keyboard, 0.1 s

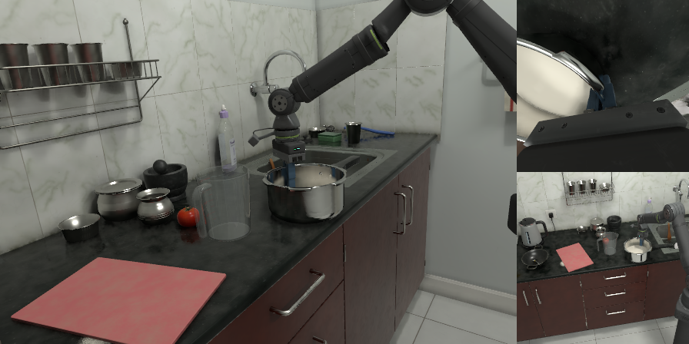R 62 322 977, 1 100 -2, -35 2 94, 3. Camera 528, -2 28 96, 100 8 0

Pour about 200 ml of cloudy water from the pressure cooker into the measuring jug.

> r8 x3
